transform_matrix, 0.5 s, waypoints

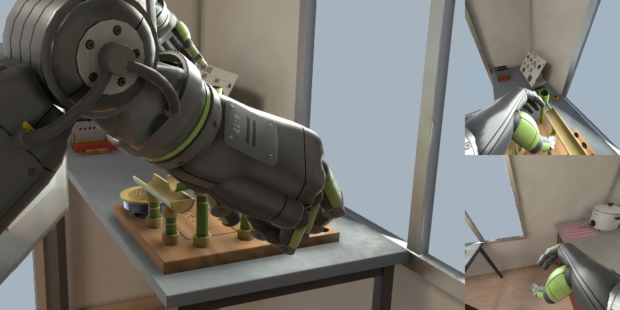R 382 -256 397, -4 64 -77, 100 6 0, 34, tips 15 22 125, 24 71 126, 6 71 126, -10 40 66, -21 39 59. L 208 672 385, 61 19 -77, 29 -96 0, 61, tips 15 -9 124, 21 -85 125, 4 -85 125, -13 -85 122, -27 -87 109. Base. Camera 395 -756 582, -7 96 -27, 100 8 2
right matrix: -0.047 0.998 -0.036 0.382 0.769 0.059 0.636 -0.256 0.637 0.003 -0.771 0.397; gripper: 0.034; thumb: 0.015 0.022 0.125; index: 0.024 0.071 0.126; middle: 0.006 0.071 0.126; ring: -0.010 0.040 0.066; little: -0.021 0.039 0.059
left matrix: 0.737 0.293 0.609 0.208 0.224 -0.956 0.189 0.672 0.638 -0.003 -0.770 0.385; gripper: 0.061; thumb: 0.015 -0.009 0.124; index: 0.021 -0.085 0.125; middle: 0.004 -0.085 0.125; ring: -0.013 -0.085 0.122; little: -0.027 -0.087 0.109
base: 0.000 0.000 0.000

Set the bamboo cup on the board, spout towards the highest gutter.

right matrix: -0.051 0.998 -0.038 0.382 0.770 0.063 0.634 -0.256 0.636 0.003 -0.772 0.397; middle: 0.006 0.071 0.125; little: -0.022 0.039 0.059
left matrix: 0.726 0.258 0.638 0.206 0.192 -0.966 0.173 0.663 0.661 -0.003 -0.751 0.386; index: 0.021 -0.085 0.126; middle: 0.004 -0.086 0.126; ring: -0.013 -0.086 0.122; little: -0.027 -0.086 0.109
